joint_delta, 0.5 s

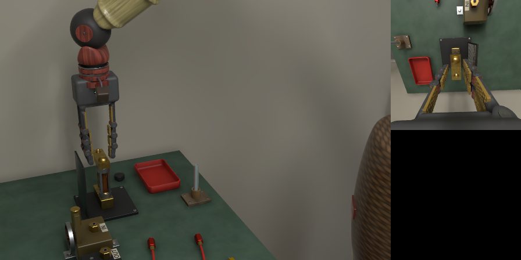R joints -3 46 17 63 0 53 58, 773 44 140, 0 0 -100, 82 57 0, 38. Torso joints 309. Camera 369 988 654, 18 -89 -42, -98 -20 1

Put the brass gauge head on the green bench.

R500500501501500498500481
